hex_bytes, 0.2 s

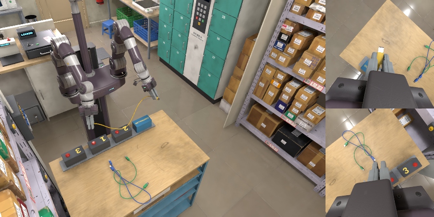R -355 968 820, 9 87 -48, -98 0 -19, 7. L 3 969 1100, 44 87 -20, -40 0 -91, 15. Base. Camera 1358, 4 70 71, 100 -5 0

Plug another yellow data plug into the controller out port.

81780381D8007F8800FFA80C81D80E8067FA803FFF6B788B75D
